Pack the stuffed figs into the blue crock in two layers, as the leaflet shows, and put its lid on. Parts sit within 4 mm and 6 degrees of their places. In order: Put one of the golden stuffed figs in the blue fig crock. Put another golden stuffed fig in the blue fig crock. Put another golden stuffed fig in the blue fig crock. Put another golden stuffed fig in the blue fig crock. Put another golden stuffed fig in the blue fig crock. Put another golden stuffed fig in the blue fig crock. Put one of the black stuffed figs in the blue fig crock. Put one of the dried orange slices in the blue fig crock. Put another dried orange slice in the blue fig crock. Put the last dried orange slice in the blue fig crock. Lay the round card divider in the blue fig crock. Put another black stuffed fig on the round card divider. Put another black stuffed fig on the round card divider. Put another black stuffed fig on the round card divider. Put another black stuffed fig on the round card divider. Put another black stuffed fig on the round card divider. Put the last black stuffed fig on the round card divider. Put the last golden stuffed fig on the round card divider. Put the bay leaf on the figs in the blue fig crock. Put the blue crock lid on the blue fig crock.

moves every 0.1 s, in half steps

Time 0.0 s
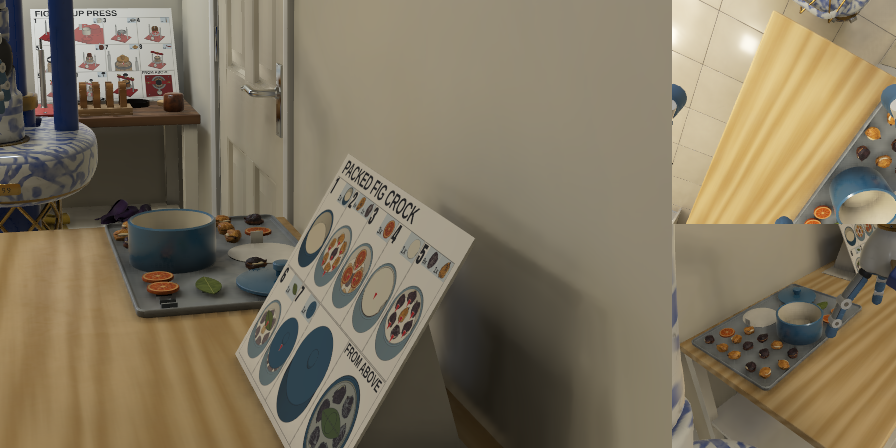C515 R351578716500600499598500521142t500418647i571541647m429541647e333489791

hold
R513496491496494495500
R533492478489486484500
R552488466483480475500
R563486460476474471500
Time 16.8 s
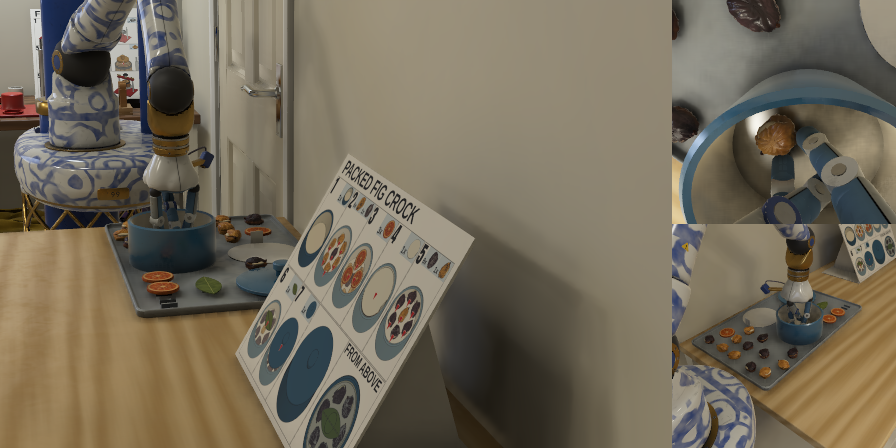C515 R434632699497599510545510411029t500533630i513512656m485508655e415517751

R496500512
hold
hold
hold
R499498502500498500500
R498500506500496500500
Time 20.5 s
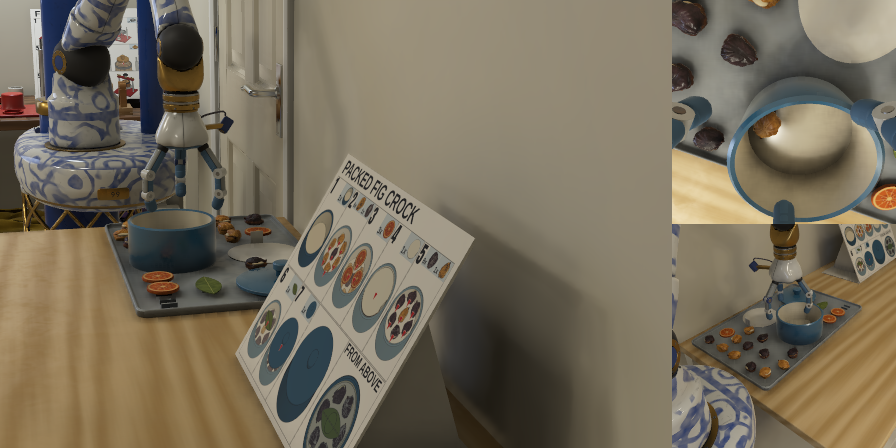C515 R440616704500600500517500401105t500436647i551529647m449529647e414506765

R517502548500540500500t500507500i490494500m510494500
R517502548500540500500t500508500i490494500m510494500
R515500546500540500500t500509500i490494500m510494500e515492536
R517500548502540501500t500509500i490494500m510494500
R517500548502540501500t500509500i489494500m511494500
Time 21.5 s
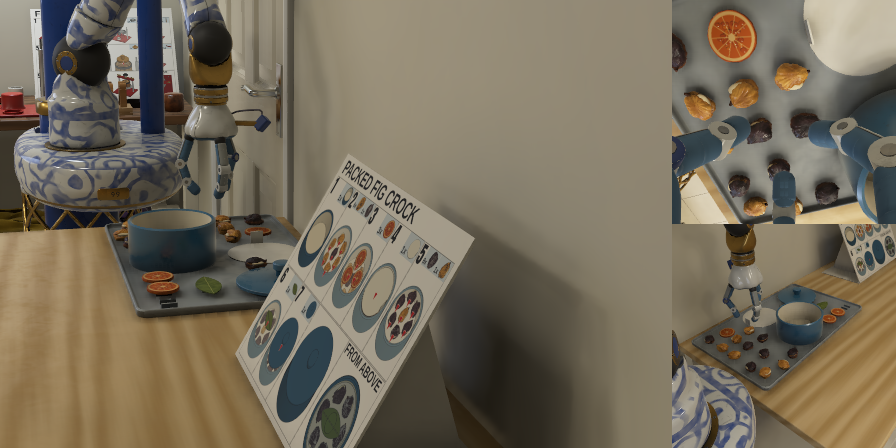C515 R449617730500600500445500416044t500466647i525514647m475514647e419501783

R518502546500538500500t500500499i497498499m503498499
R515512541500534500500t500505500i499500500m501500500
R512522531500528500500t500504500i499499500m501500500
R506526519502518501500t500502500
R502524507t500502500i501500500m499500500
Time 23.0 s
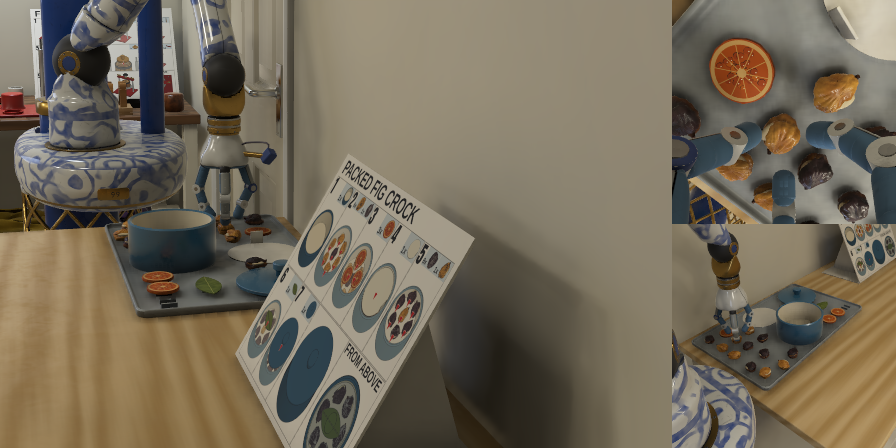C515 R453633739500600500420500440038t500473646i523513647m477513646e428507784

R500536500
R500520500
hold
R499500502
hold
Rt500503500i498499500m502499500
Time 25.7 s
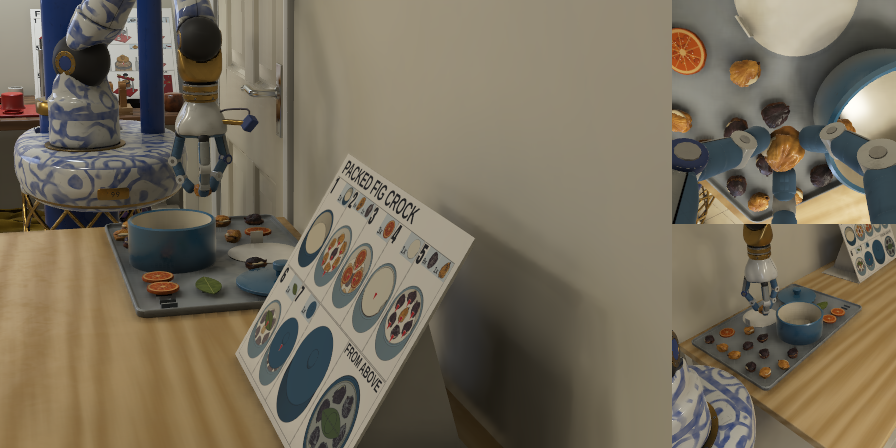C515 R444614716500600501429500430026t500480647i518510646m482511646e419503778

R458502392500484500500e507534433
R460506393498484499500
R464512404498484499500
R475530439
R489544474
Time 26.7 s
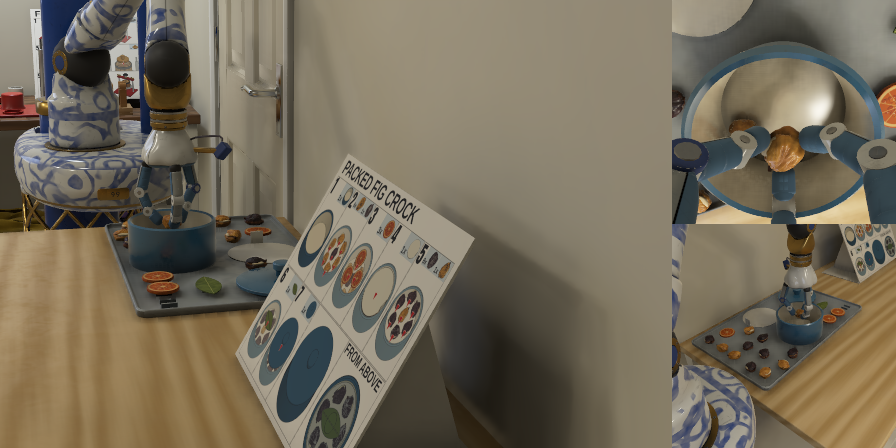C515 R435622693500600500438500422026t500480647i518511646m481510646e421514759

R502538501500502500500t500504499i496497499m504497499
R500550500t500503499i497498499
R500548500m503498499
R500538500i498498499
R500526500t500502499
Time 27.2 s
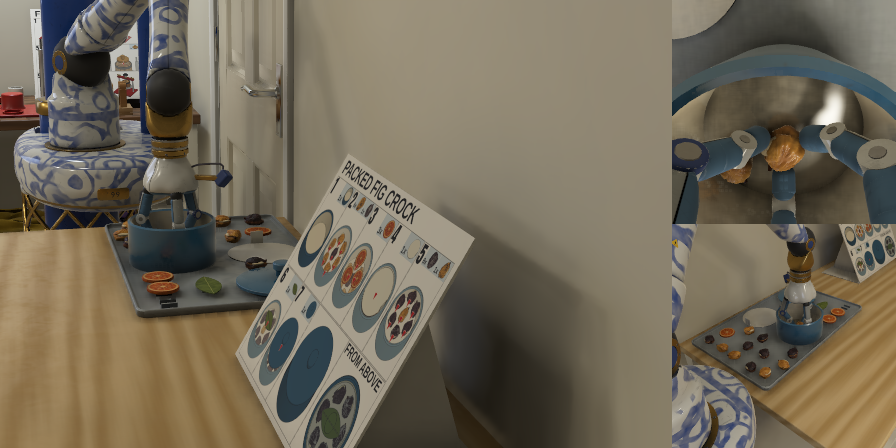C515 R436634693500600500437500422026t500480647i519511647m481511647e423520755

R500512500
Rm502498499
Ri498499499
hold
Rt500502499m502499499
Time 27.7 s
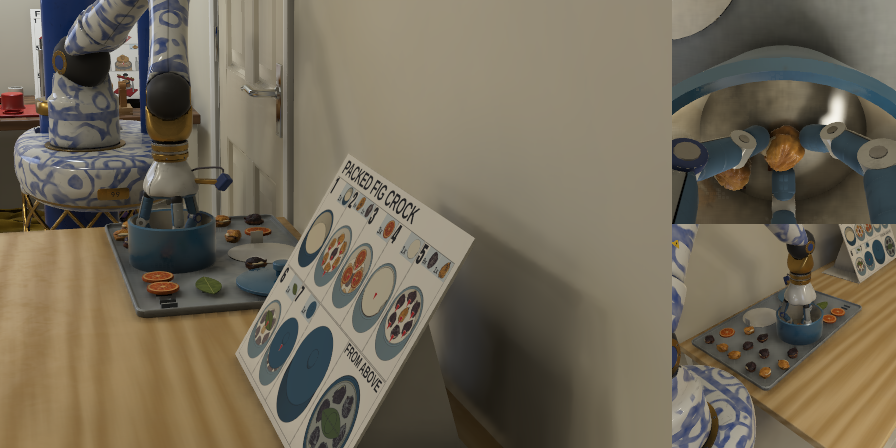C515 R436635693500600500437500422027t500479647i519511647m481511647e423520754

Rt500501500i499499500m501500500
Rt500499500i501500500m499500500
Rt500498500m499501500
Rt500498500i502501500m498501500
Rt500498500i502501500m498501500
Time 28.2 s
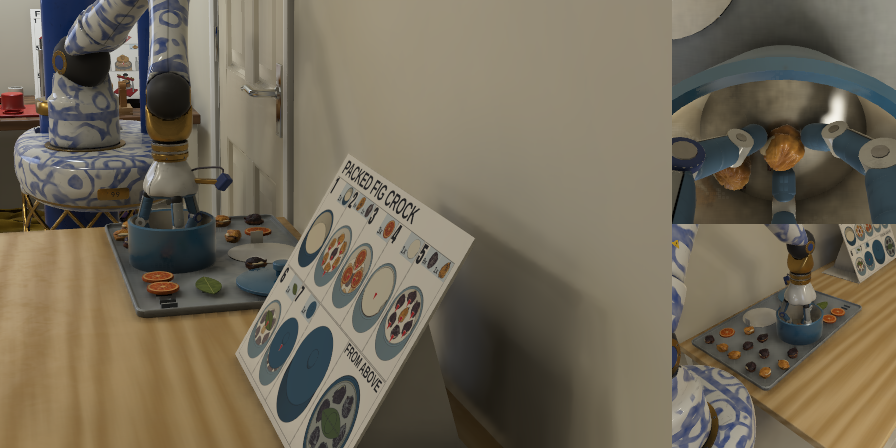C515 R436635693500600500437500422031t500477647i520511647m480512647e423520754

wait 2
Ri500500499m500500499
Ri499500500
R500496500
R500484500
R500472500500498500500
R500464500500492500500
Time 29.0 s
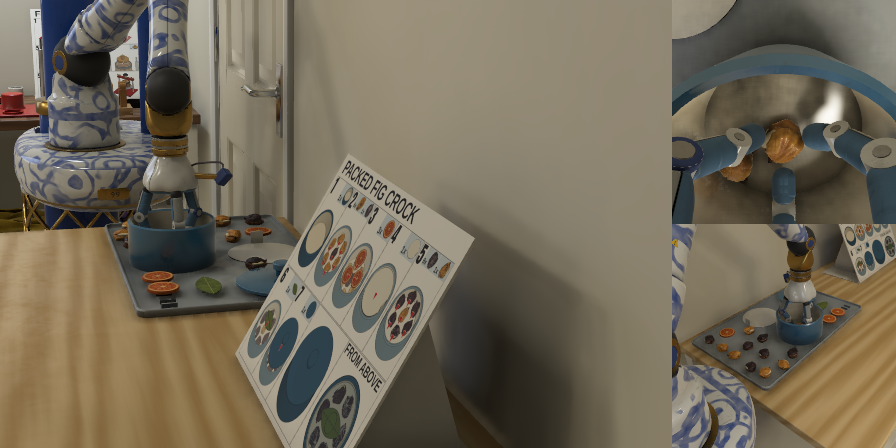C515 R436632693500600500438500422032t500476647i521512647m479512646e423519755

R500466500500488500500
R500478500
hold
hold
hold
Rt500503500m501500501
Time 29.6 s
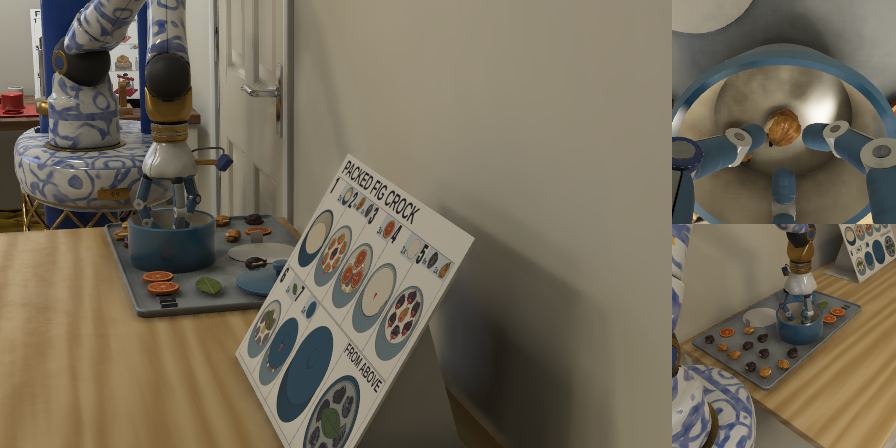C515 R436627693500600500442500419032t500476647i521512647m479512646e421516757

R500500500500498500500t500517500i498500503m505497502
Rt500537495i495501507m499500508
R500500500500500500500t500549486i495501508m505497508
Rt500538485i493500504m505497505
Rm506496501
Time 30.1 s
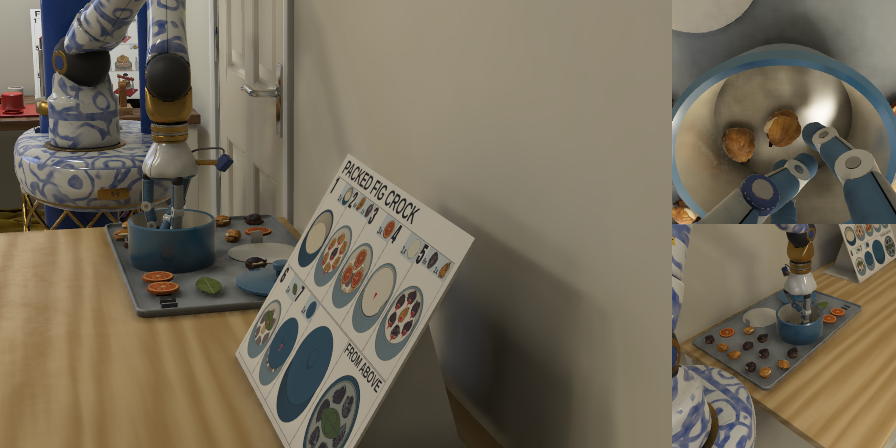C515 R436627693500600500442500418029t500524638i517514656m481511655e421516757

Rt500508494i495498500m503498500
Rt500505496i498499500m501499500
Rm501499500
R495506496505500496500
R487522490514498488500
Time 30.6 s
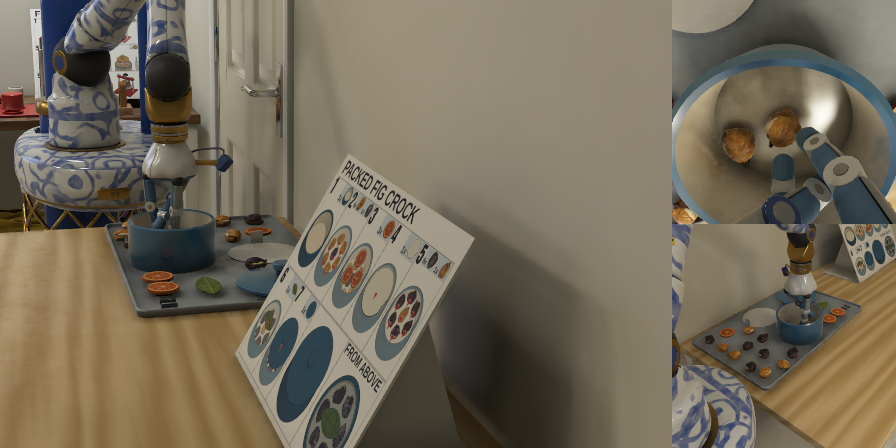C515 R435628693501600501442501418030t500534630i513512655m485508655e421517756

R489528492514496485500
R499520502
R512508514501498498500
R518502516500496500500
R518500516500494500500
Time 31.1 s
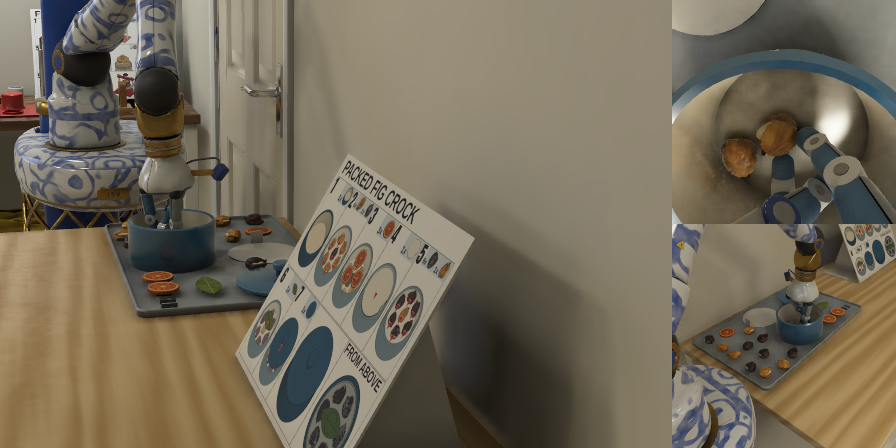C515 R436632694507599508445510417030t500534630i513512655m485508655e418519751

R517500518
R517500518
R516500515
R512498511
hold
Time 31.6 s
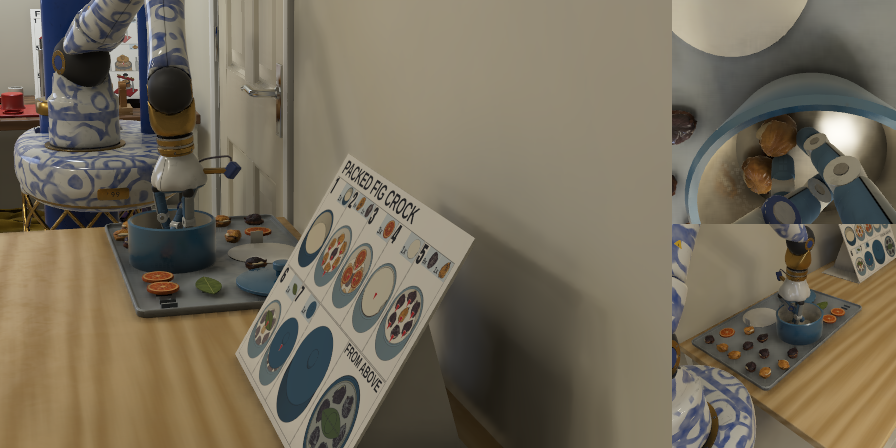C515 R441632698507599508447510416030t500534630i513512655m485508655e420518754

hold
hold
R505500504500502500500
R508500509
hold
R502496501
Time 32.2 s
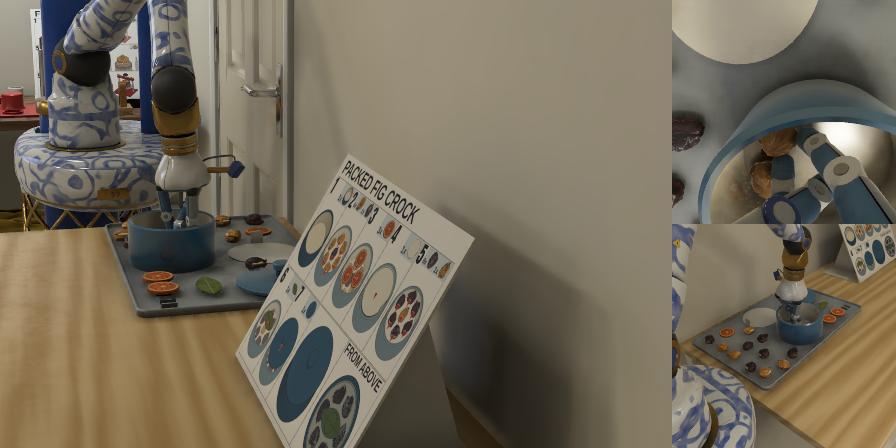C515 R442632699507599508446510417030t500534630i513512655m485508655e421518755

R495484494
R490466487
R480446480496500505500
R473436475491500508500
R478442479490500510500
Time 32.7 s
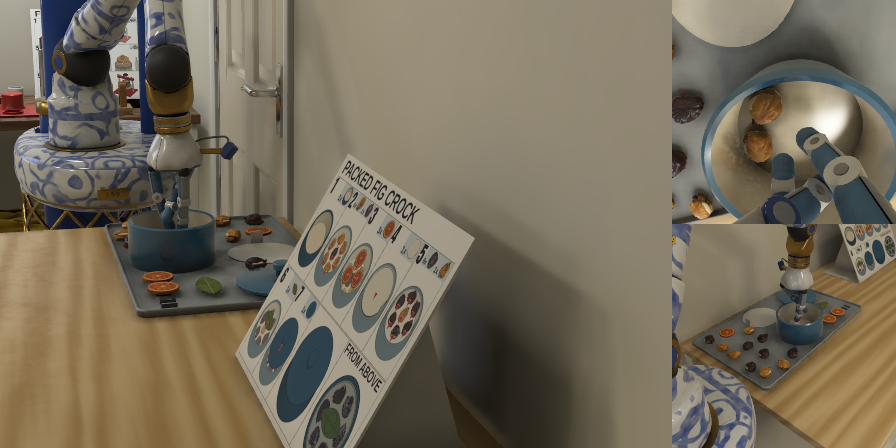C515 R438622695504600504446506416030t500534630i513512655m485508655e418513757

R484458485491500508500
R490478490
hold
hold
hold
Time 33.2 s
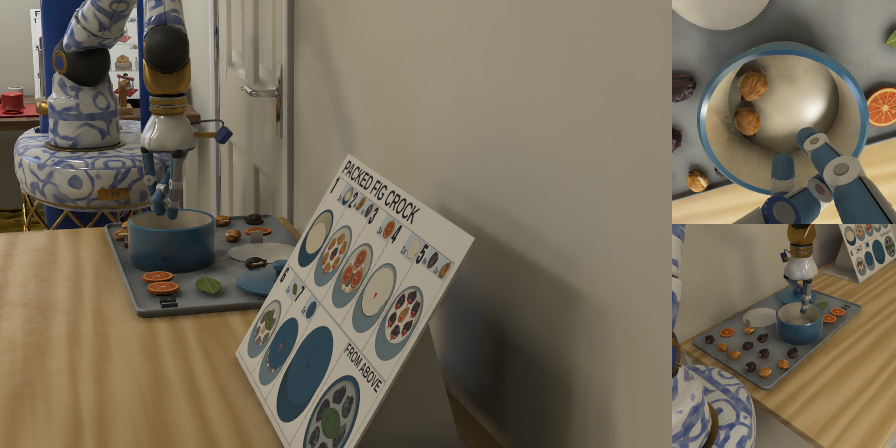C515 R435616693500600501445501416030t500534630i513512655m485508655e418511760

Rt500499500m499500500
Rt500485512i509505502m491505502
Rt500454524i529514501m473516501
Rt500424524i546523496m456526496
Rt500405506i546522491m454527490
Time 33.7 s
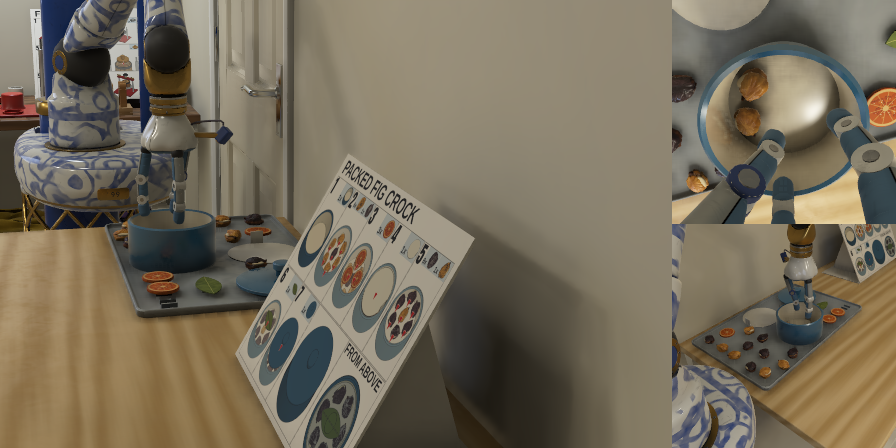C515 R436616693500600501445501416071t500476657i545528656m454526656e418511760

Rt500430495i534517490m467520490
hold
Rt500485494
hold
R499500502t500502498i499499499m501499499
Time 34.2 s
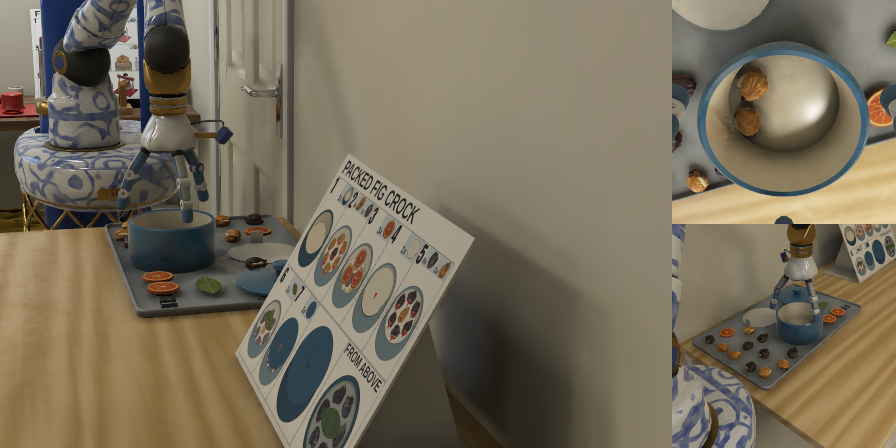C515 R435616693500600501445501416142t500419647i570541647m429541647e418511760

R494500508500506500500t500512499i494496499m507496499
R488500516500510500500t500513499i491494499m510495499
R481500523499516502500t500510500i491494500m510495500
R475500531499520502500t500506500i490494500m510494500e499484524
R473500537500522500500t500504500i489494500m510494500
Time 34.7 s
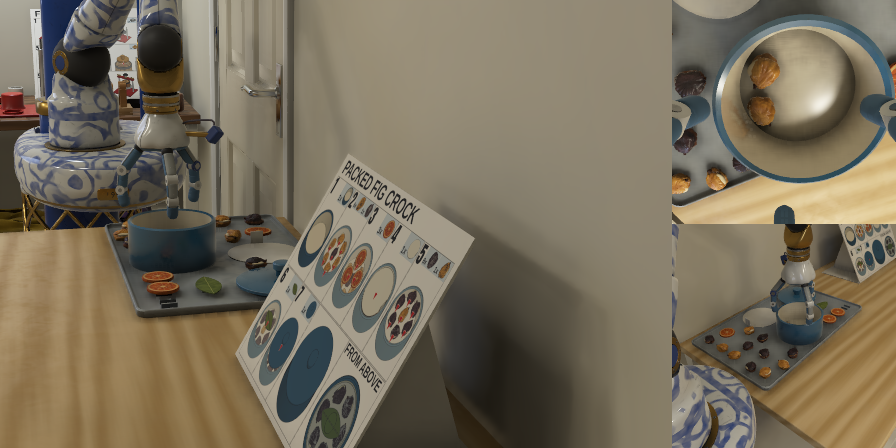C515 R431616699500600500435500424114t500435647i556532647m444533647e417508764

R469502539500524500500t500504500i490494500m510494500
R467502538500526500500t500505500i490494500m510494500
R469502539502526501500t500507500i490494500m510494500
R470500540502524501500t500508500i490494500m510494500
R469500539502524501500t500508500i490494500m510494500
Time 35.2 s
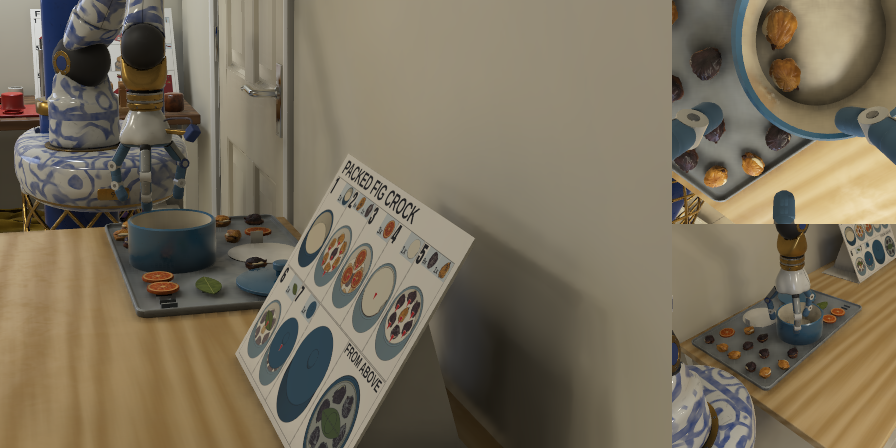C515 R423617709500600500419500441084t500445647i541523647m459524647e414503770

R469502539500524500500t500508500i489494500m510494500
R470502537500526500500t500508500i489494500m510494500
R469500539502526501500t500509500i489494500m510494500
R469500539502524501500t500512500i490495500m510494500
R469502539502524501500t500512500i495497500m505497500
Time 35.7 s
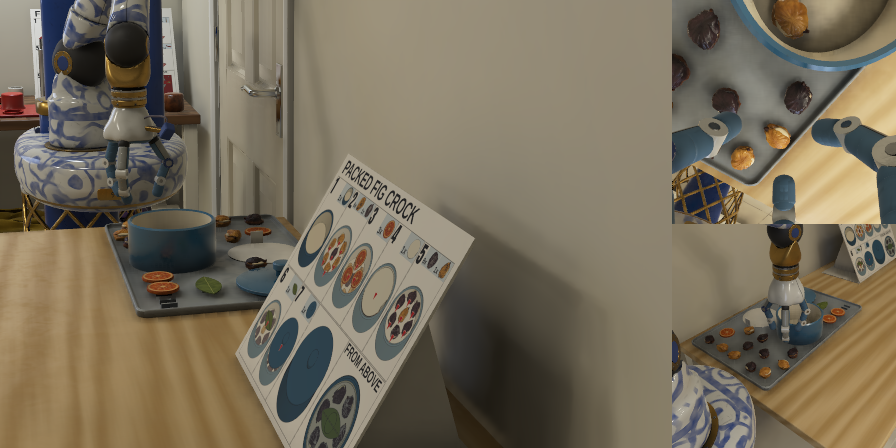C515 R414617720501600500408501461051t500460647i526515647m473515647e409498776

R470504537500524500500t500512500i496498500m504497500
R476514529499520502500t500503499i498499499m502499499
R483522522499514502500t500500499i497498499m504498499
R492526511502508501500t500503500i499500500m501500500
R495522504
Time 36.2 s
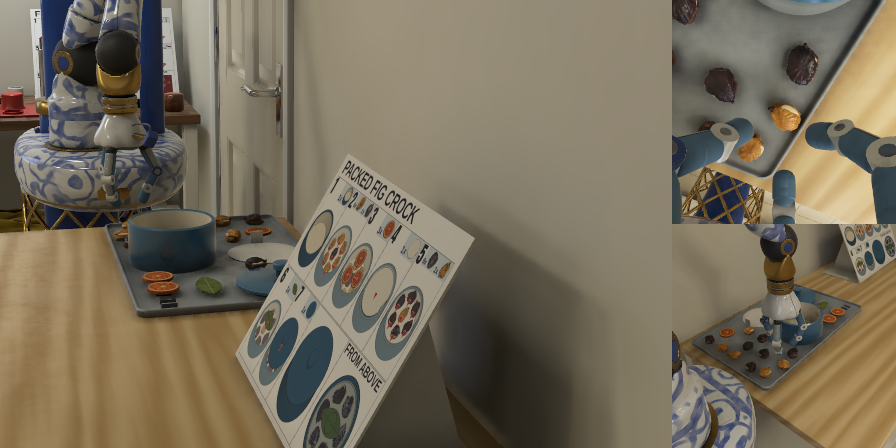C515 R409622726500600500403500475041t500468646i523513646m477513646e408497778

hold
Rt500501500i499499500m501499500
R500500500t500501500m502499500
Rt500502500i501500500m499500500
R500504500i499499500m501499500
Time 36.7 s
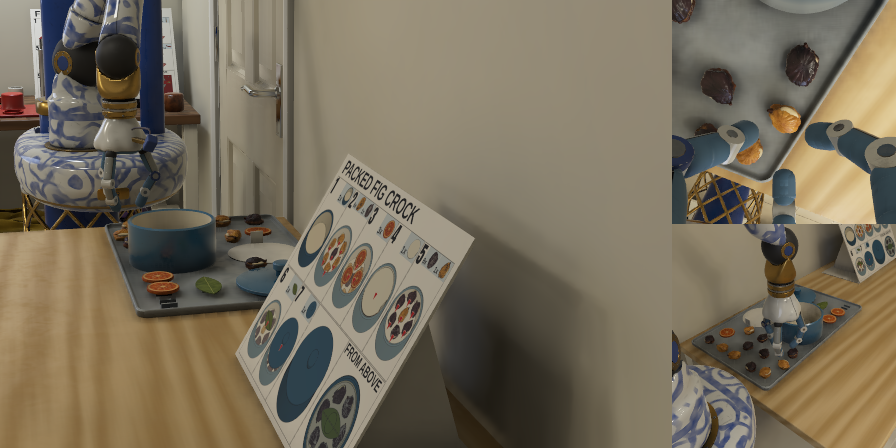C515 R409623726500600500403500475038t500471647i523513646m477513646e408497777

R499518502500498500500t500502500i501501500m499501500
R499536502500496500500
R500544500500496500500
R499546502500496500500
R500542503
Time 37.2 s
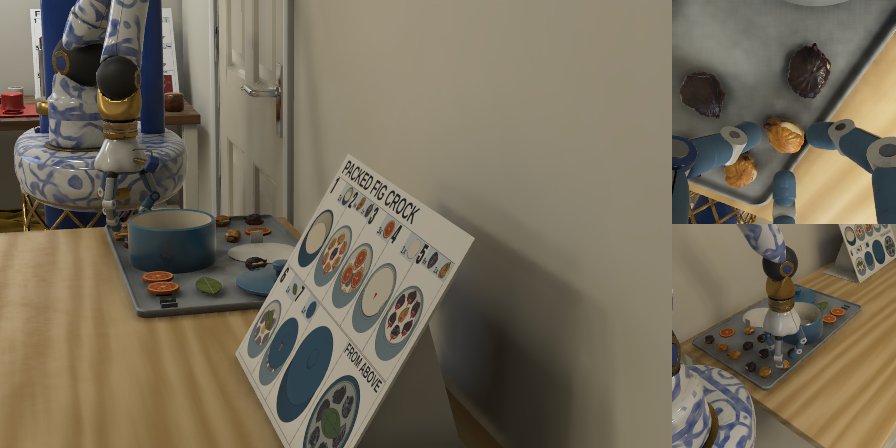C515 R409633726500600501404500472038t500473647i523514646m477514646e412502770

R502536501
R500520500
hold
hold
hold
R500500500t500503500i498498500m502499500
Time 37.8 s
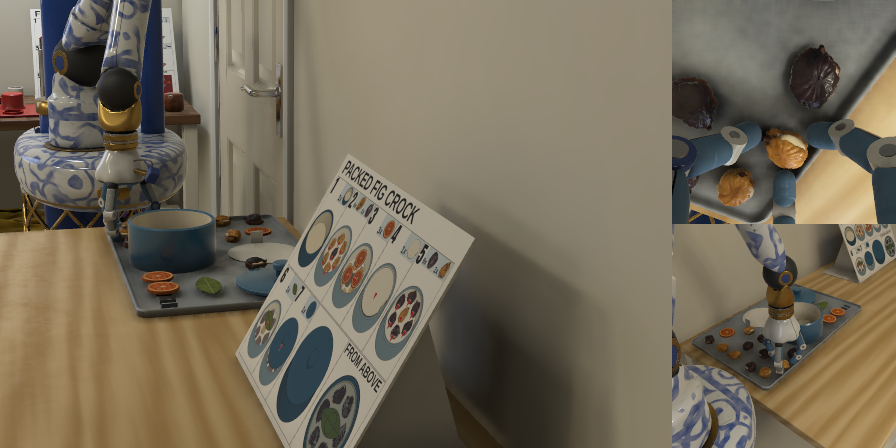C515 R409637726500600500404500472038t500473647i523514646m477514646e413504766

Rt500505500i496497500m504497500
Rt500505500
Rt500505500i496498500m504497500
Rt500505500i496498500m504498500
Rt500501500i499500500m501500500
Rt500503498i495497498m505497498
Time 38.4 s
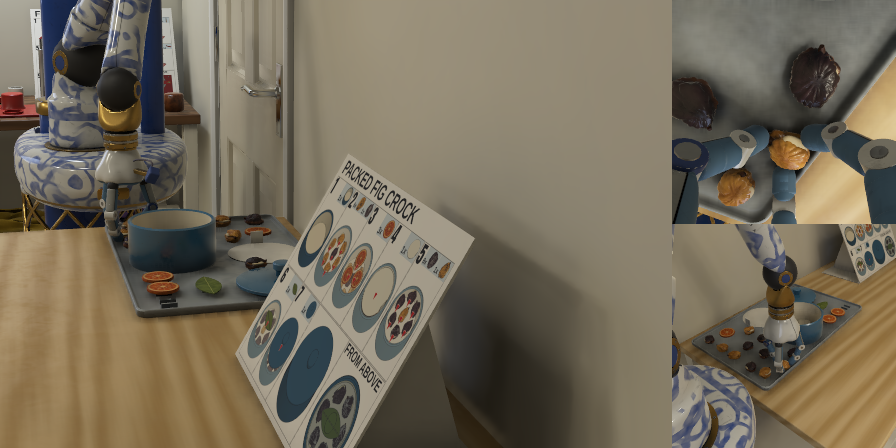C515 R409637726500600500404500472028t500479647i519511647m481511647e413504766

Rt500504498i494496497m506496497
Rt500506498i493496497m507496497
hold
Rm506497498
hold
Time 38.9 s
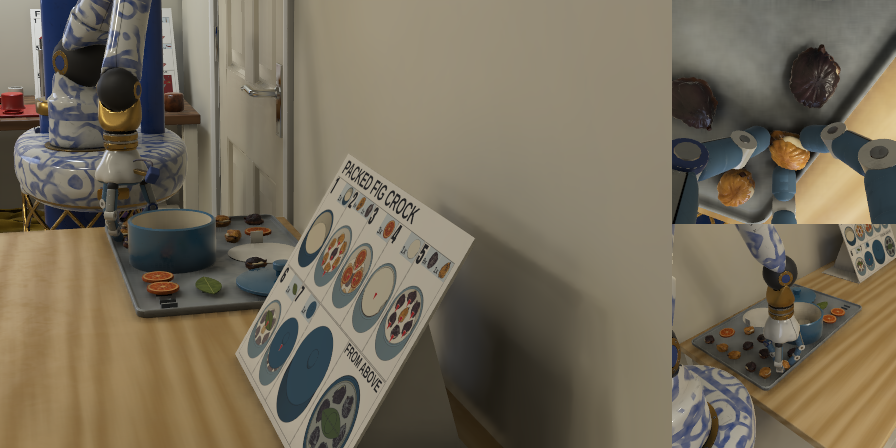C515 R409637726500600500404500472026t500480647i519511647m482511646e413504766

hold
R500474500
R500444500
R500418500
R504408495500496500500
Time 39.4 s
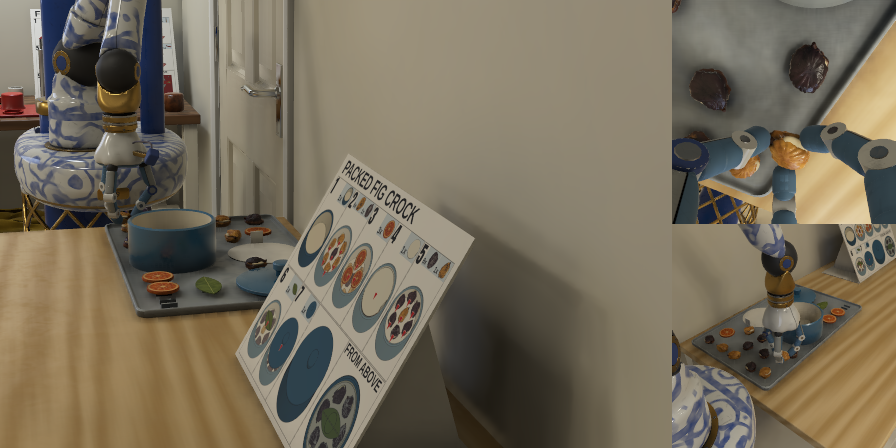C515 R409627726500600500404500472026t500480647i519511647m482511647e409499774

R517424478500478500500
R533448459500456500500
R546474442502440501500e520514480
R550492435500434500500e532526464
R553500435500432500500
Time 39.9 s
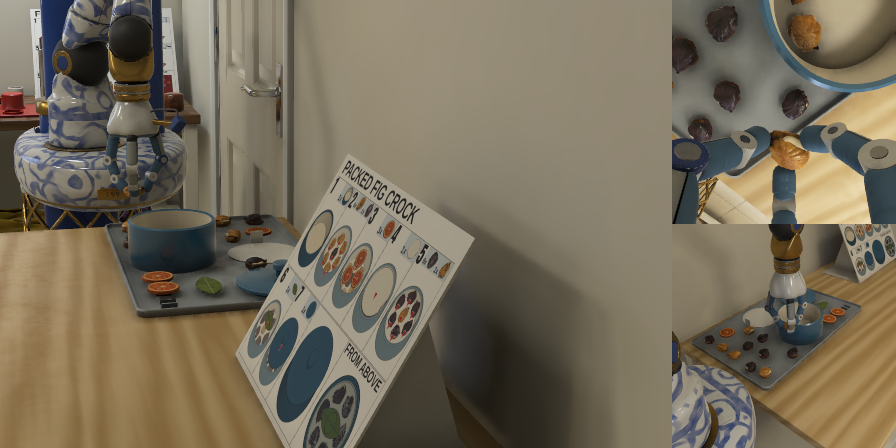C515 R418614715500600500423500436026t500480647i519511647m482511647e409498775

R553500435500432500500
R552500434500430497500
R550502435500432497500
R548508439500436497500
R545516446498442499500
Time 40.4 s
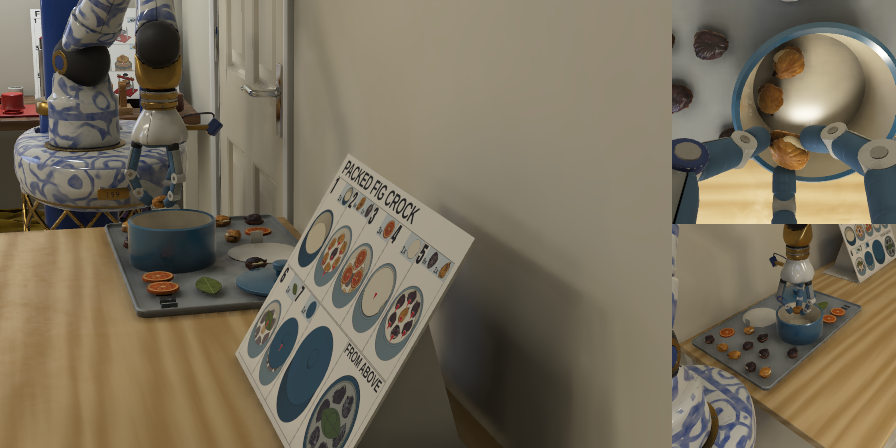C515 R432615698500600501475501403026t500480647i519511647m482511647e414507762

R528532466498464499500
R510542487498486499500
R501530498
hold
hold
